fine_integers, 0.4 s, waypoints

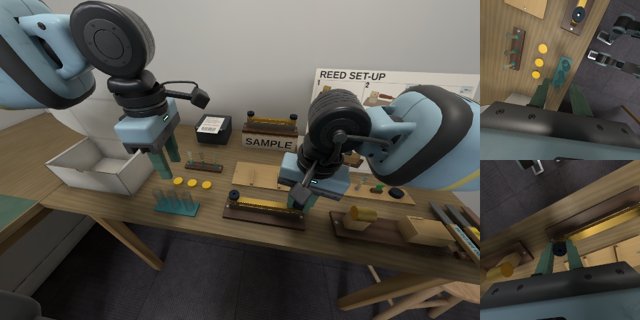R 465 -85 63, 0 0 -100, 22 97 0, 24. L 459 196 149, -1 -1 -100, -99 -12 1, 40. Base. Camera 243 13 380, 74 12 -67, 16 -99 0
46527,-8490,6287,3520,31186,42,2375,45934,19558,14906,23426,-20748,51,4021,0,0,0

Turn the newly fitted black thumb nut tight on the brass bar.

46505,-8417,6284,17355,26185,131,33,45928,19593,14872,23422,-20748,52,4021,-14,-3,1
